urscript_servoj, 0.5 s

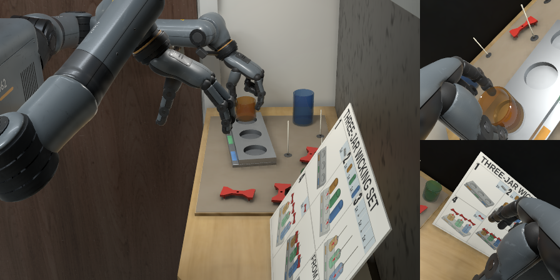R joints 77 63 -43 117 -109 97 -115, 479 -74 284, 0 0 -100, 100 0 0, 96, tips 17 -13 122, 29 106 123, 6 107 125, -18 107 121. L joints -10 78 7 105 79 -54 0, 523 492 76, -1 -4 -100, -98 18 0, 32, tips 16 -12 123, 26 -76 125, 6 -45 64, -14 -42 56. Torso joints 631. Base. Camera 664 -1103 753, -14 89 -44, 99 13 -4
servoj([1.3495, 1.1076, -0.7524, 2.0494, -1.9088, 1.7000, -2.0103]) # right
rq_move(0) # right
set_thumb([0.017, -0.013, 0.122]) # right
set_index([0.029, 0.106, 0.123]) # right
set_middle([0.006, 0.107, 0.125]) # right
set_ring([-0.018, 0.107, 0.121]) # right
servoj([-0.1665, 1.3529, 0.1191, 1.8344, 1.3870, -0.9370, 0.0085]) # left
rq_move(170) # left
set_thumb([0.016, -0.012, 0.123]) # left
set_index([0.026, -0.076, 0.125]) # left
set_middle([0.006, -0.045, 0.064]) # left
set_ring([-0.014, -0.042, 0.056]) # left
set_torso([0.631])
set_base([0.000, 0.000, 0.0000])

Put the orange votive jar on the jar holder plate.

servoj([-0.1455, 1.3268, 0.0847, 1.8013, 1.3961, -0.9240, -0.0208]) # left
rq_move(211) # left
set_thumb([0.018, -0.023, 0.123]) # left
set_index([0.025, -0.066, 0.123]) # left
set_ring([-0.013, -0.042, 0.057]) # left
